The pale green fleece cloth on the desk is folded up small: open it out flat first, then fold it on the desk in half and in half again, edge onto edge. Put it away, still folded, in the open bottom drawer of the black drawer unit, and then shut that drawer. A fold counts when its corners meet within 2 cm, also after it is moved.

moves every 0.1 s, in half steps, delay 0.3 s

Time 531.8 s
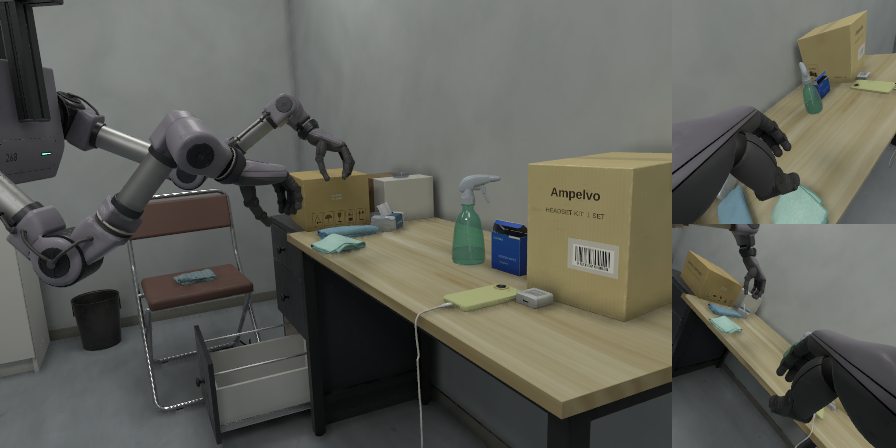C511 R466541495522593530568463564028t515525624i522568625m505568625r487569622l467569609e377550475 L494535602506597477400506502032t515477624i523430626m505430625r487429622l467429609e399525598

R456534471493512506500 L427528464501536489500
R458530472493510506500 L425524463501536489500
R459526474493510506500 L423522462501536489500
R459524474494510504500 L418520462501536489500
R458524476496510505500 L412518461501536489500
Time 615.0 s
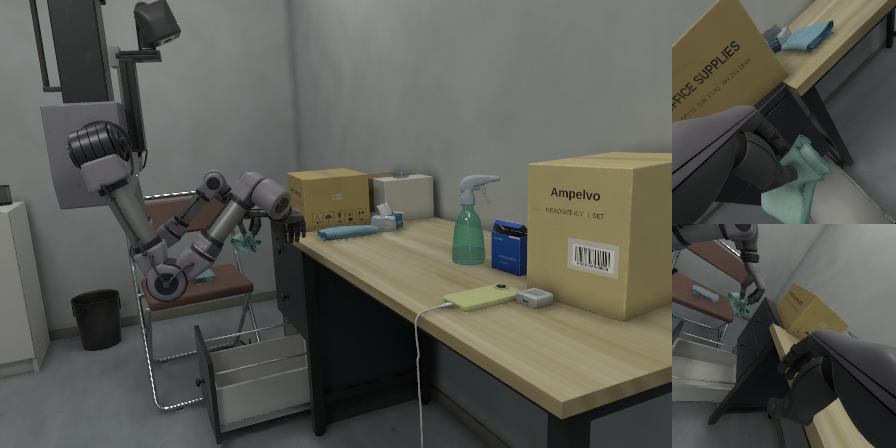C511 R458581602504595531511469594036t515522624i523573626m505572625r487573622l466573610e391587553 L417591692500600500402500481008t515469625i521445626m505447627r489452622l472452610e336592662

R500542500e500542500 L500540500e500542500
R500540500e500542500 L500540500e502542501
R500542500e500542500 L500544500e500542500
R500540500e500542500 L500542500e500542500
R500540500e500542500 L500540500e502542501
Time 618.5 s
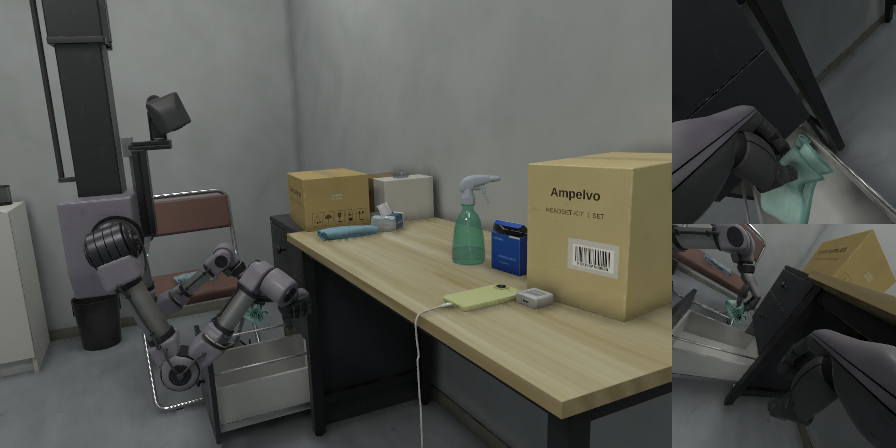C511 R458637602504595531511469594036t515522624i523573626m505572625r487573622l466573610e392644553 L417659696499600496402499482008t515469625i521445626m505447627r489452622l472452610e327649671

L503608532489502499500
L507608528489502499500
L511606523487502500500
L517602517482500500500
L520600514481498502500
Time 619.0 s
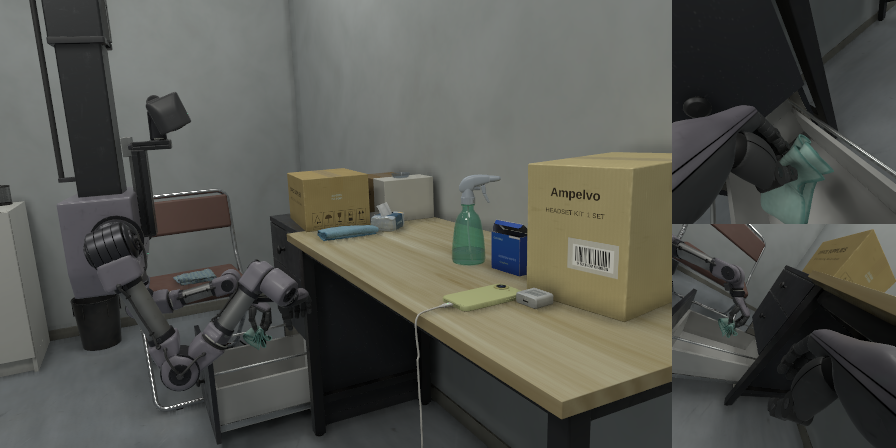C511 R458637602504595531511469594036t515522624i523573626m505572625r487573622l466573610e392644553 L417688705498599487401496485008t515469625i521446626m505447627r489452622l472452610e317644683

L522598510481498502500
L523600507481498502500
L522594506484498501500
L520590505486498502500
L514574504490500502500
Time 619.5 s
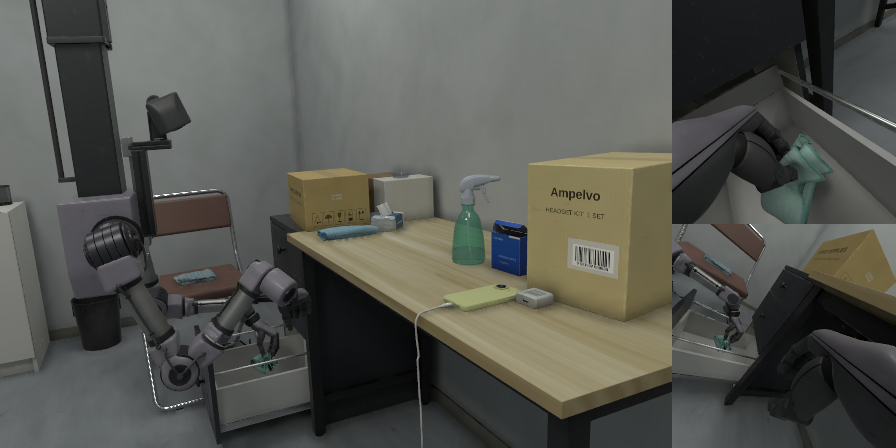C511 R458637602504595531511469594036t515522624i523573626m505572625r487573622l466573610e392644553 L421715708496595470401492486008t515469625i521446626m505447627r489452622l472452610e328645684

L505562503497500501500
L494546499
L484536497
L478526496
L478522496
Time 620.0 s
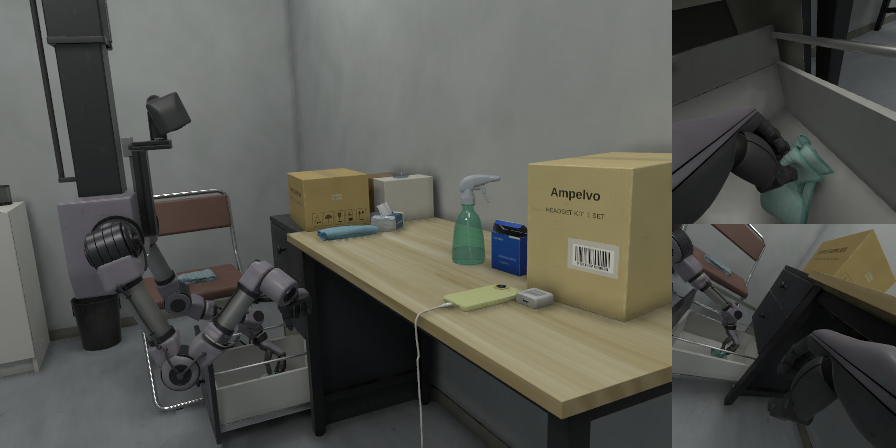C511 R458637603504595531511469594036t515522624i523573626m505572625r487573622l466573610e392644553 L425735709496592461402490486008t515469625i521446626m505447627r489452622l472452610e348643686

L479520497
L481520498
L480518500
L481518498
L479520497
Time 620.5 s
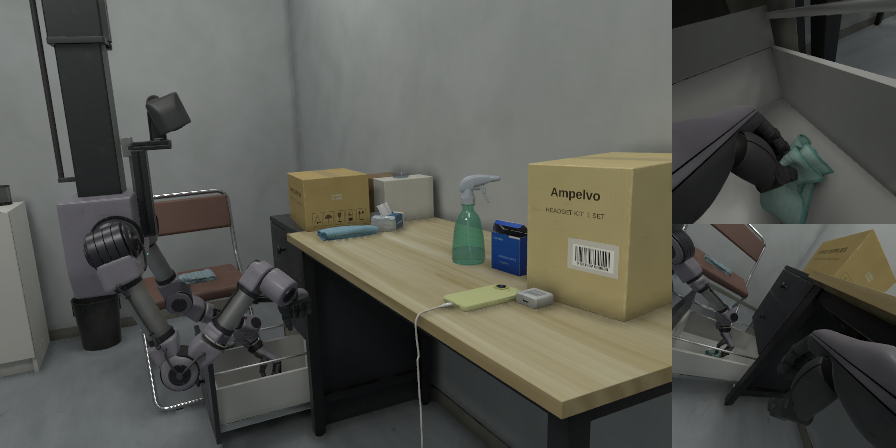C511 R458637602504595531511469594036t515522624i523573626m505572625r487573622l466573610e392644553 L420741708496592462402490486008t515469625i521446626m505447627r489452622l472452610e349643686

L482520496
L488520497504500500500
L497520496509500500500
L500518496509502500500
L500514496509502500500
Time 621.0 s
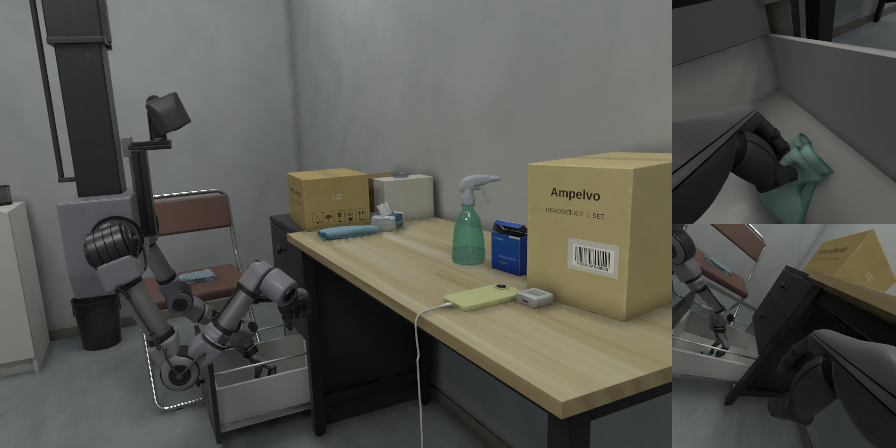C511 R458637602504595531511469594036t515522624i523573626m505572625r487573622l466573610e392644553 L415747707496592462402490486008t515469625i521446626m505447627r489452622l472452610e350643687

hold
hold
hold
L498504499505500498500
L499506497511500496500i499509497
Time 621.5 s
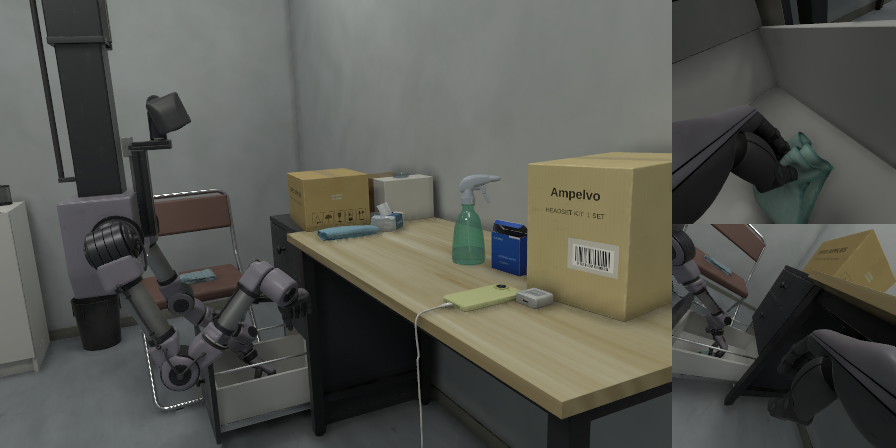C511 R458637602504595531511469594036t515522624i523573626m505572625r487573622l466573610e392644553 L415750707496595468401491486008t515469625i521446626m505447627r489453622l472452610e351643685

L498508495515500496500t501489496i500501499m500500498r499492501l498492501
L498506495514500498500t500505499i501486500m500483500r498478502l496481502
Lt500516499i502477500m500471500r497469500l494473500
L500502500503500499500t500519499i502478499m500476499r498473500
Li502483499m500480498r498481498
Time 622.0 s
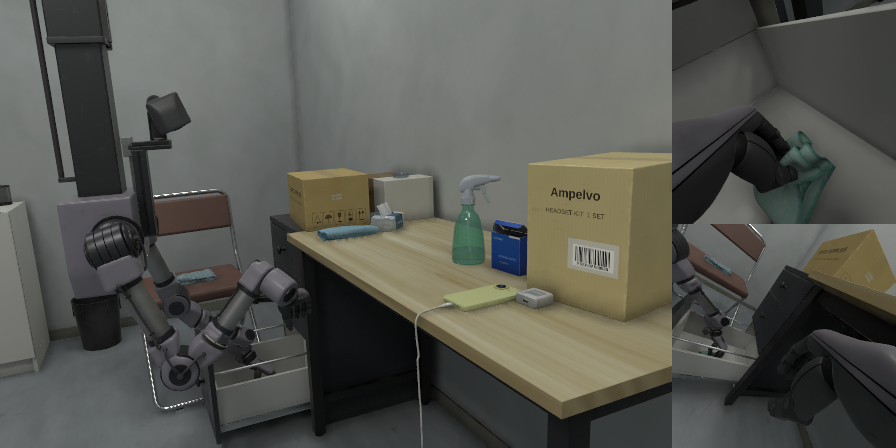C511 R458637602504595531511469594036t515522624i523573626m505572625r487573622l466573610e392644553 L415751707498597476401494485009t515469625i521444626m505446627r489450622l471448610e348645682

Lt500506500i501493500m500488498r499486498l498492499
Li500498500m500491498r499490498
Lm500495499r499493499
Lm500498500r500496500
Lm500500501r500499501
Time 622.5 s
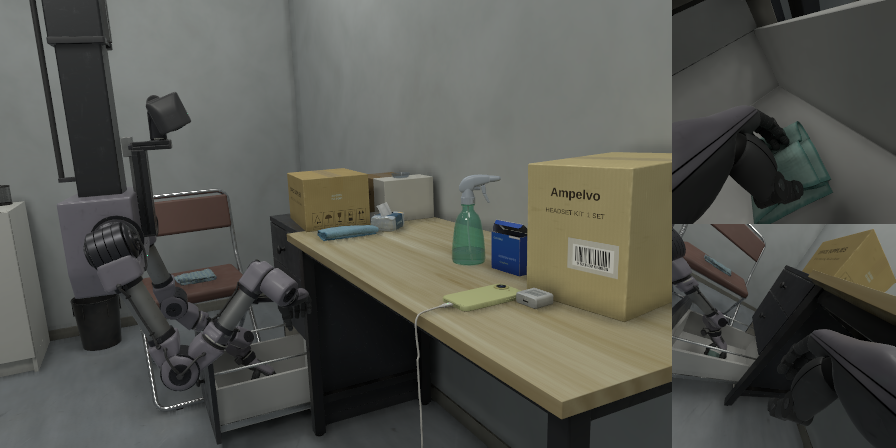C511 R458637603504595531511469594036t515522624i523573626m505572625r487573622l466573610e392644553 L414751707499598479401495485055t515487624i524419625m505416624r486417620l465422610e346645680

Lt500494500i500502500m500499502r500503502l500502500
Lt500489499i500505500m500502502r501507502
L501500498t501484498i499508499m500503501r501507501
Lm500504500r501507500l501503500
Lt500494499i500505500m500504500r501507500l501504500
Lt499514502i501493501r500499500l500498500
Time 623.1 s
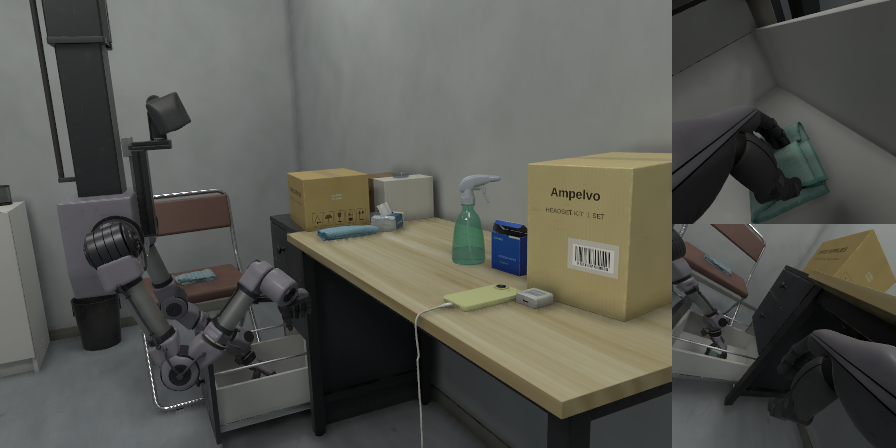C511 R458637602504595531511469594036t515522624i523573626m505572625r487573622l466573610e392644553 L415751707499598479401496485046t515480624i523422625m505415625r486418622l465421610e347645680

Lt499515502m500502501l499496500
L498498499r500495500
L498488499
L498476499r500497500
L497460501
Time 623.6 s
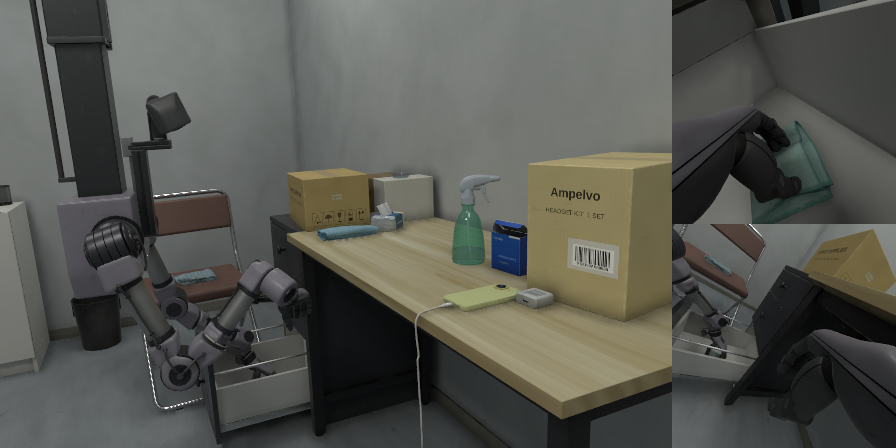C511 R458637602504595531511469594036t515522624i523573626m505572625r487573622l466573610e392644553 L415751707499598479401496485049t515484625i523421626m505420625r486421621l465420610e346645680

L492448503502502501500m500499500r500501500
L476436504511508501500
L462428506518514500500
L458436505519516498500
L465454504514512498500
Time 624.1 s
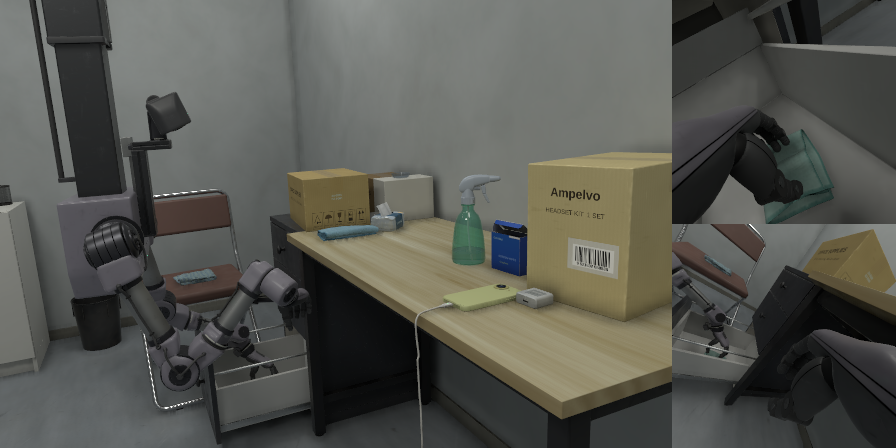C511 R458637602504595531511469594036t515522624i523573626m505572625r487573622l466573610e392644553 L413741707498598480401495486052t515486625i524420626m505420626r486418622l465419610e337647679

L480474504509506500500
hold
hold
hold
hold
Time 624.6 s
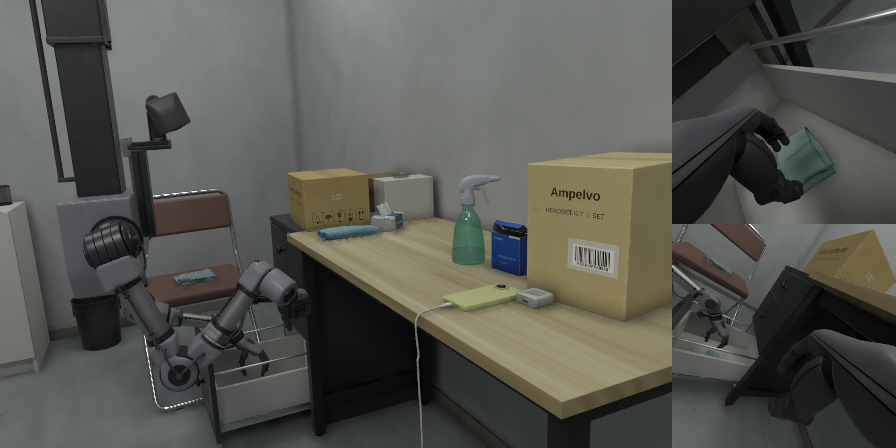C511 R458637602504595531511469594036t515522624i523573626m505572625r487573622l466573610e392644553 L405729708497600493400497495052t515486625i524420626m505420626r486419622l465419610e318646677

hold
L498500499
L498502499
hold
hold
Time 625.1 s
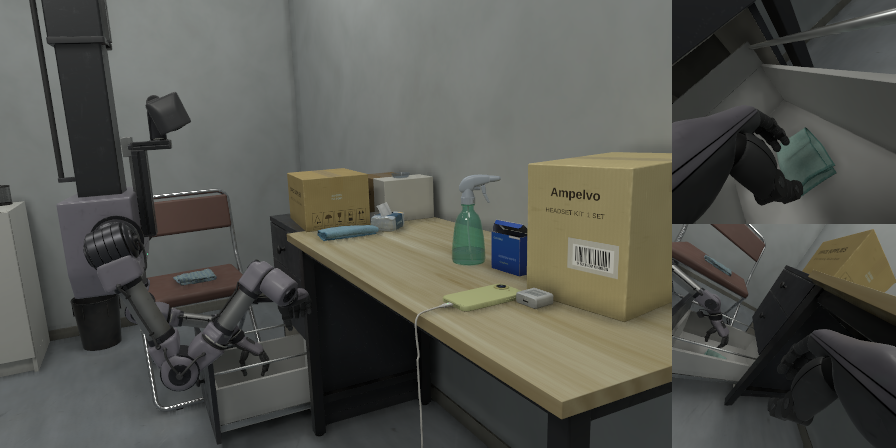C511 R458637602504595531511469594036t515522624i523573626m505572625r487573622l466573610e392644553 L405729709497600493400497495052t515486625i524420626m505420626r486419622l465419610e318646677

hold
L500480500
L501456498t500499500i500501500m500501500r500501500l500501500
L499432497
L497416496t500498500i500502500m500502500r500502500
L495400491505502498500t500495500i500505500m500505500r500505500l501504500
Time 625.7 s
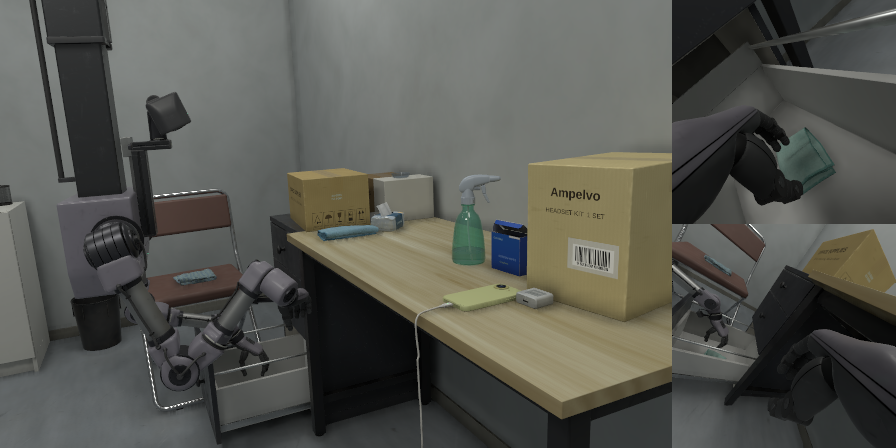C511 R458637602504595531511469594036t515522624i523573626m505572625r487573622l466573610e392644553 L405728708497600493400497495052t515486625i524420626m505420626r486419622l465419610e317646678

L492396483508502497500t500494500i499507500m500505500r501506500l501506500
L480396473508502497500m500505500l502508500
L464406463506500496500t500495500i499506500m500505500r500505500l501504500
L444424454504496495500t500496500i499506500m500505500r500505500l501504500
L426440446502492496500t500495500i499506500m500505500r500505500l501505500
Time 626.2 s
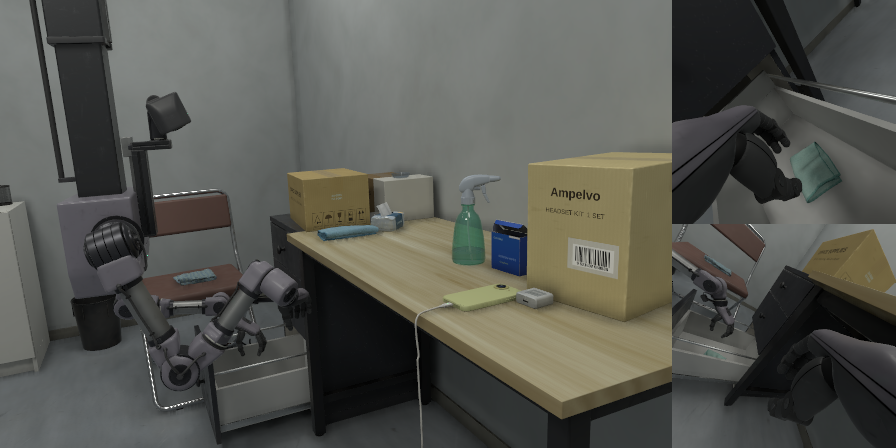C511 R458637603504595531511469594036t515522624i523573626m505572625r487573622l466573610e392644553 L404705706498600497400498496043t515482625i523424626m505424626r487424622l466423610e306643680

L413458442499490497500t500495500i499506500m500505500r500505500
L409470440499490497500t500495500i499506500m500505500r500505500l501505500
L409476440500490496500t500495500m500506500r500505500l501505500
L409478440500490496500t500495500i500504500m500506500r500505500l501506500
L406492441500492496500t500495500i500503500m500505500r500505500
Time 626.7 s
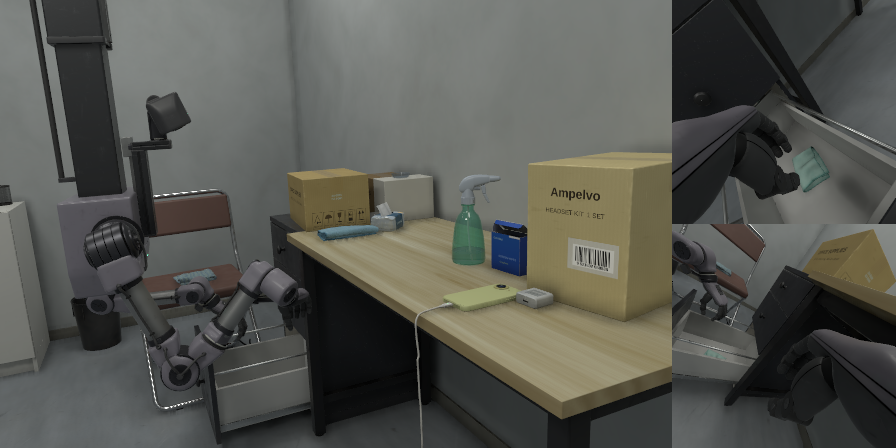C511 R458637603504595531511469594036t515522624i523573626m505572625r487573622l466573610e392644553 L389685694502600500400502491028t515476625i522433626m505431626r487431622l467431610e285634674

L405510444500494496500t500498499m500501499
L413540455500496496500t500493498i500504499m500502499
L425566467501498494500t500499500i500501500m500501500
L453590482501500494500t500495499i500503499m500502500
L486598496502500492500t501492498i500504499m500503500
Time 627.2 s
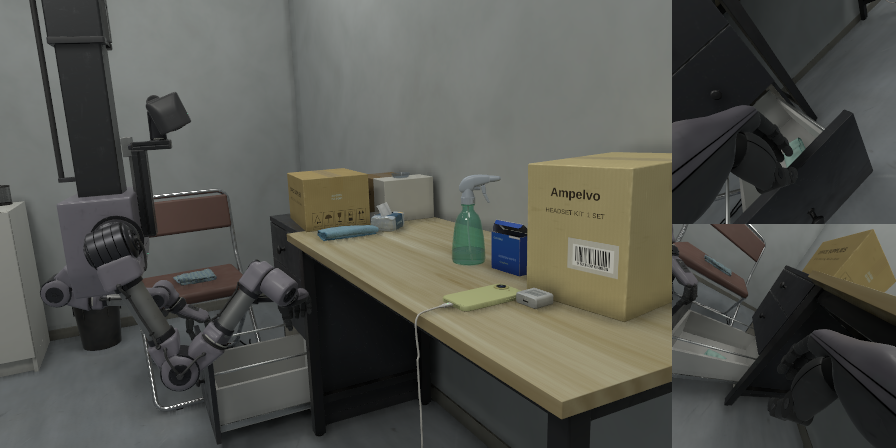C511 R458637602504595531511469594036t515522624i523573626m505572625r487573622l466573610e392644553 L365682679506600501402506483015t515469625i522439626m505439625r488439622l469438610e264616648

L516584508502500490500t500501500i500498500m500500501
L533562513501500489500m500499500
L546534519500500491500t499505502
L561510526502500492500i500499500m500498500
L581500534502500492500m500497501
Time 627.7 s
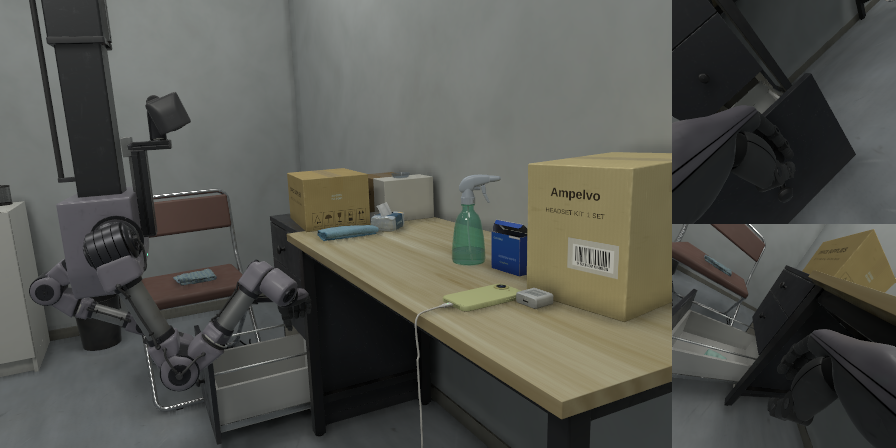C511 R458637602504595531511469594036t515522624i523573626m505572625r487573622l466573610e392644553 L356703675514599503402514483004t516461623i521443625m505441625r488439622l469438610e264615642

L599498539502500492500m500496501r500499500
R507498503 L606496543502500492500
L606496543502500492500m500495501
L604494542502500492500r500499500
L600494540502500492500m500495501
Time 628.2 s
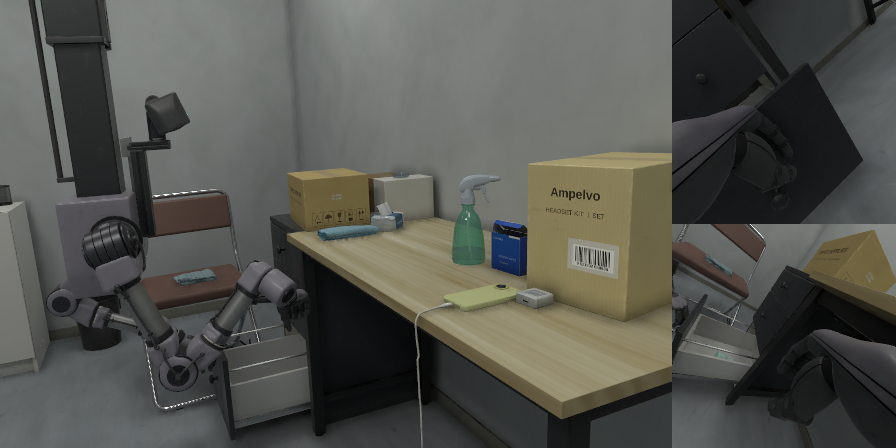C511 R457637602504595531511469594036t515522624i523573626m505572625r487573622l466573610e392645553 L371708681522598504404522483011t515467625i522440625m505442625r488440621l469438610e274627648

L600494540502500490500m500495501
L602494541502500490500m500495501
L604494542502500492500m500494501
L605494545502500492500
L606494543502500492500
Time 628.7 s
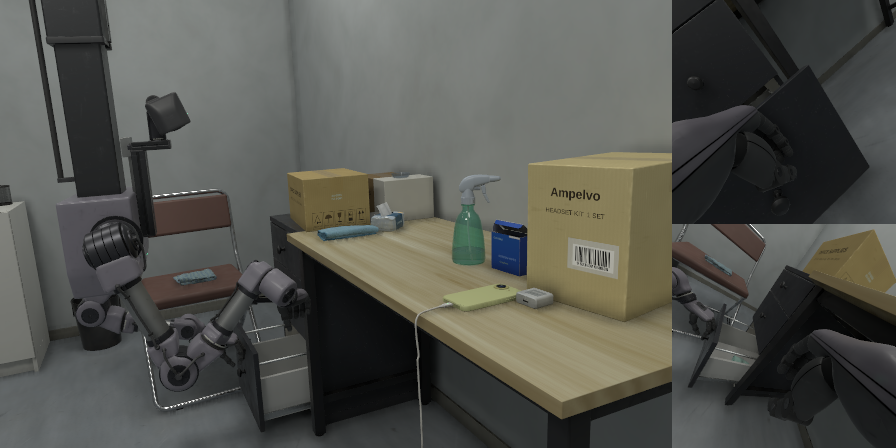C511 R458637602504595531511469594036t515522624i523573626m505572625r487573622l466573610e392645553 L396709691529596505406530483011t515467625i522440625m505441625r488439621l469438610e291640656

L602492541502500492500m500495502
L589492537502500492500
L578494532502500492500
L563496525
L553496523502500496500m500498500
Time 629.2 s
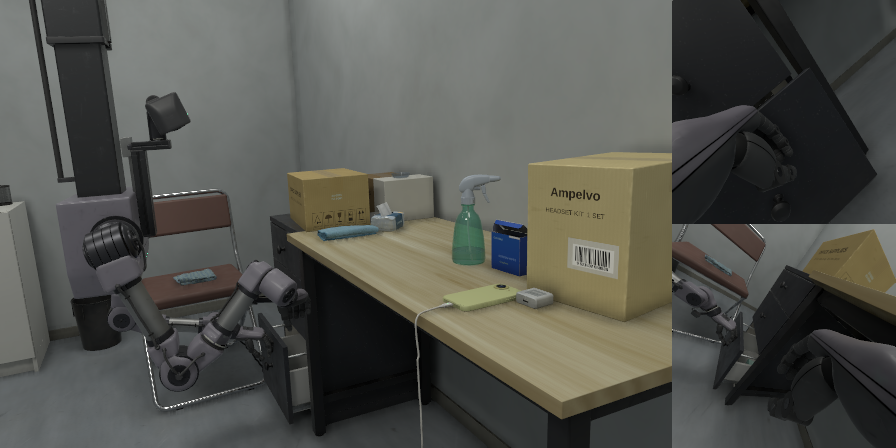C511 R458637602504595531511469594036t515522624i523573626m505572625r487573622l466573610e392645553 L421708701536593506408537484012t515467625i522440625m505439625r488439621l469438610e312647663

L543498518502500496500
L533498513m500498500
L520498509m500499500
L505500503500500500500m500502499
L496500498m500503499
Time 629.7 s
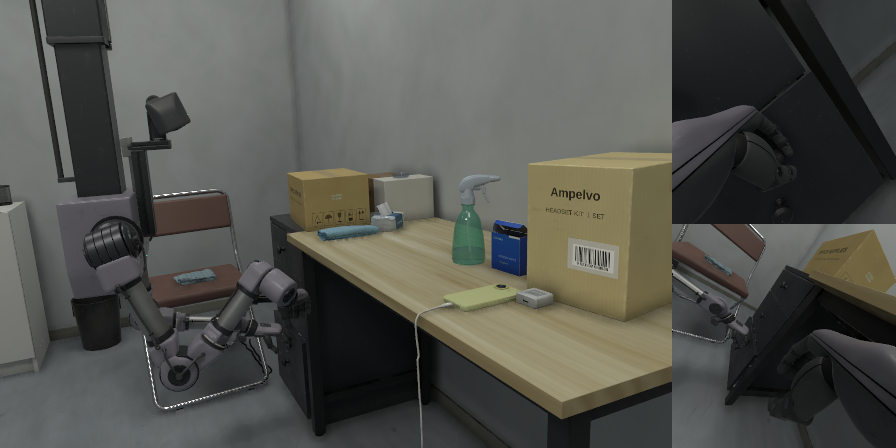C511 R458637602504595531511469594036t515522624i523573626m505572625r487573622l466573610e392645553 L437708708541591507411542484013t515467625i522440625m505438626r488439621l469438610e326649668

hold
hold
Lm500501500
L504500502
L504500500
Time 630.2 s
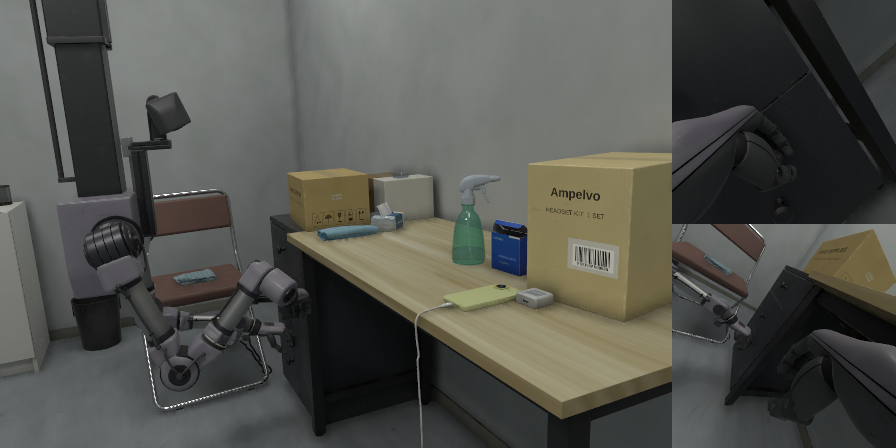C511 R458637602504595531511469594036t515522624i523573626m505572625r487573622l466573610e392644553 L439708709542591508411542484012t515467625i522440625m505439625r488439621l469438610e328649669

hold
hold
hold
L481490493
L458480485
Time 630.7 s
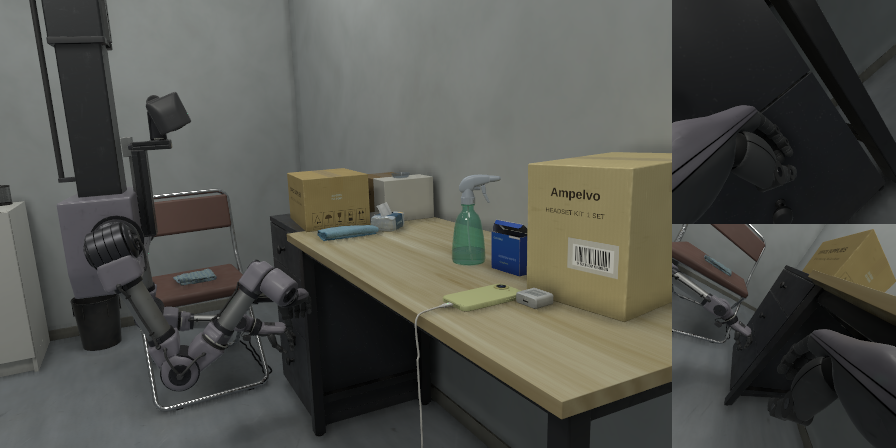C511 R458637602504595531511469594036t515522624i523573626m505572625r487573622l466573610e392644553 L440708709542591508411542484012t515467625i522440625m505440625r488439621l469438610e329649669

L435474474
L420468467
L414464467
L418464468
L435470474
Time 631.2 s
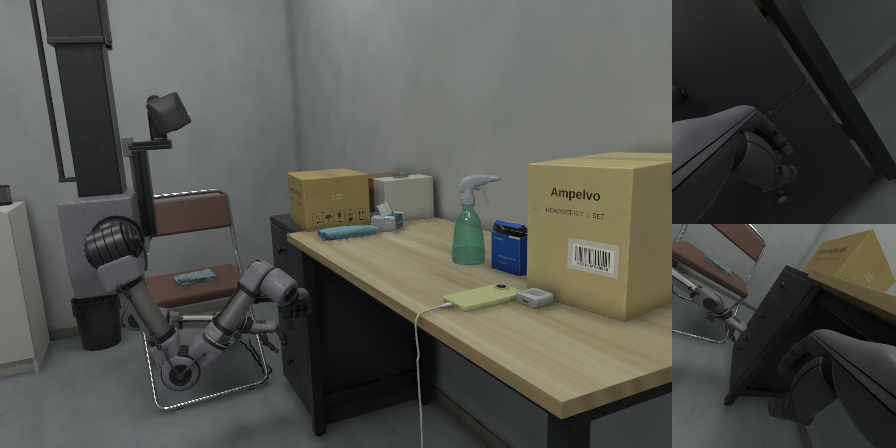C511 R458637602504595531511469594036t515522624i523573626m505572625r487573622l466573610e392644553 L430703705541591508411542484012t515467625i522440625m505440625r488439621l469438610e320649666

L452478480
L475486488
L491494496
hold
hold
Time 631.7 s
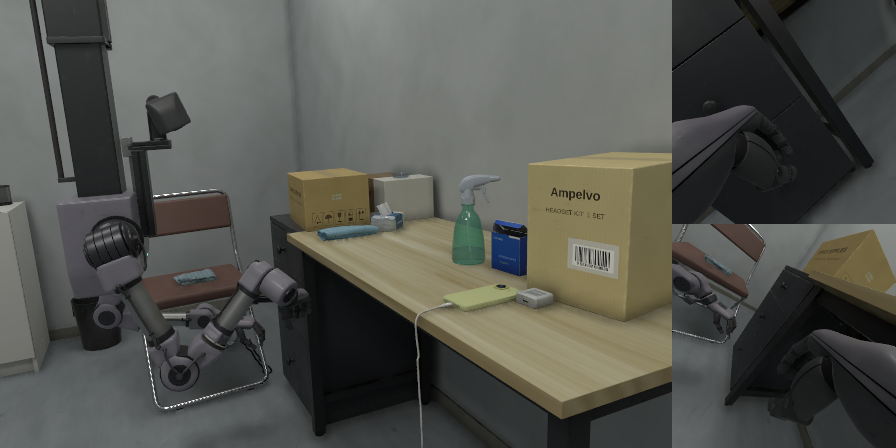C511 R458637602504595531511469594036t515522624i523573626m505572625r487573622l466573610e392644553 L412695697541591508411542484012t515467625i522440625m505440625r488439621l469438610e299643661

Lt500502500i500498500m500498500r500499500l500499500
Lt500505500i500495500m500495500r500495500l499495500
Lt500508500i501492500m500492500r499492500l498492500
Lt500510500i501490500m500490500r499490500l498492500
Lt500510500i501490500m500490500r499491500l498491500
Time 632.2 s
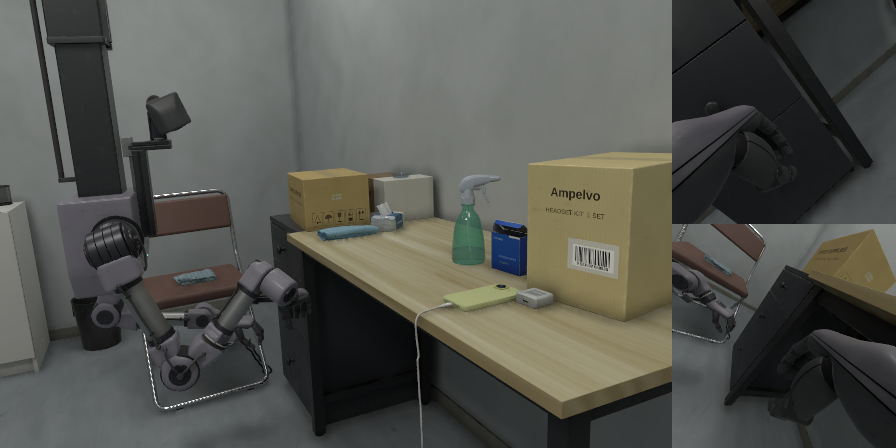C511 R458637602504595531511469594036t515522624i523573626m505572625r487573622l466573610e392644553 L412695697542591508411542484013t515467625i522439625m505439625r488438621l469438610e297643661

hold
hold
hold
hold
hold
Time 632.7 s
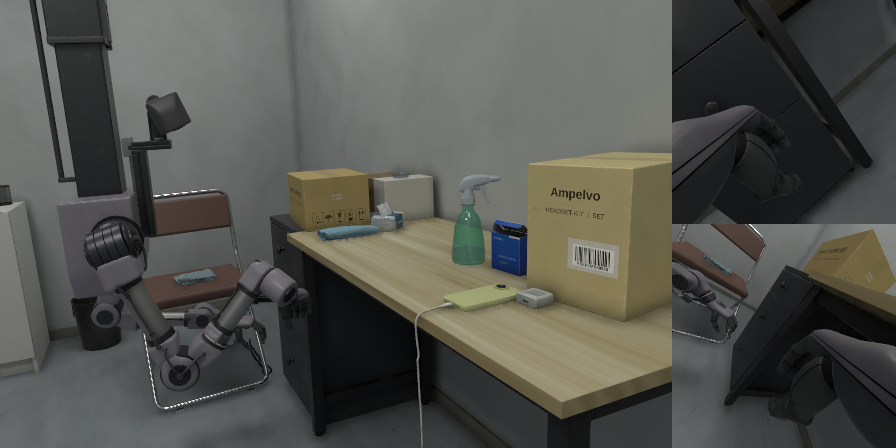C511 R458637602504595531511469594036t515522624i523573626m505572625r487573622l466573610e392644553 L412695697542591508411542484039t515480625i523426625m505426625r487426621l466426610e297643661

hold
hold
hold
L498502499
hold
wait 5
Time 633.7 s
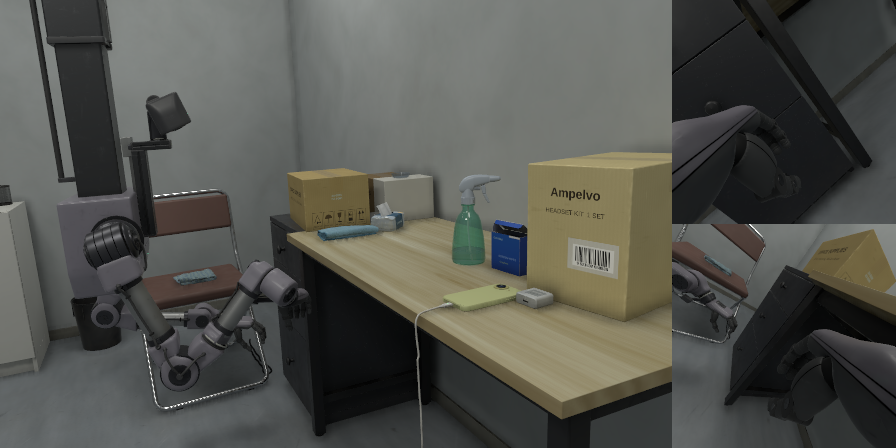C511 R458637602504595531511469594036t515522624i523573626m505572625r487573622l466573610e392644553 L412695697542591507411542484040t515480625i523426625m505425625r487426621l466425610e297643661

hold
hold
hold
hold
hold
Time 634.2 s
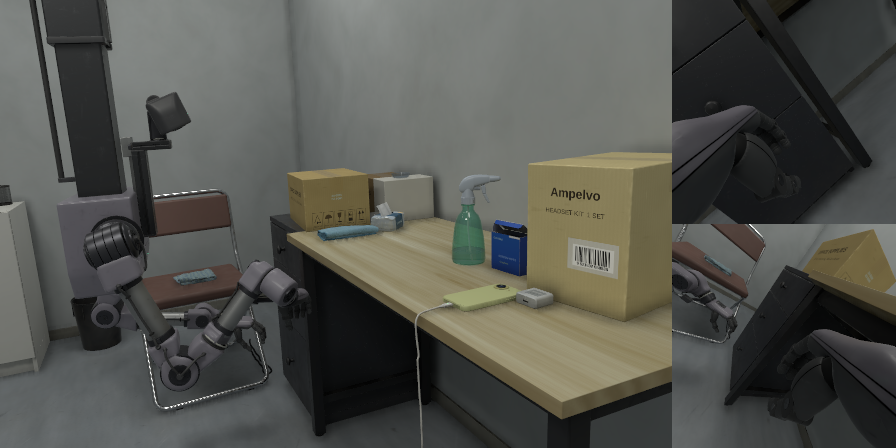C511 R458637602504595531511469594036t515522624i523573626m505572625r487573622l466573610e392644553 L412695697542591507411542484040t515480625i523426625m505425625r487426621l466425610e297643661

done
